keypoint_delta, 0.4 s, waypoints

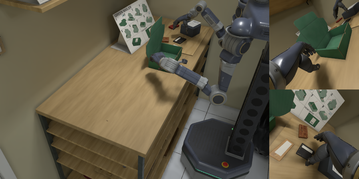R 346 838 1716, -2 100 3, -80 -3 60, 96, tips 15 -9 124, 21 102 125, 4 103 125, -12 103 122, -28 103 103. L 147 849 1271, -15 87 48, 26 50 -83, 45, tips 15 -17 124, 21 -77 125, 4 -77 125, -13 -78 121, -28 -80 109. Base. Camera 1762, 0 64 77, 100 0 0

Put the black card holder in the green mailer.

R500509504500498495505501503t500500500i500500500m500500500r500500500l500500500 L500499500501503497499498505t500500500i500499500m500500500r500500500l500500500 B500499500
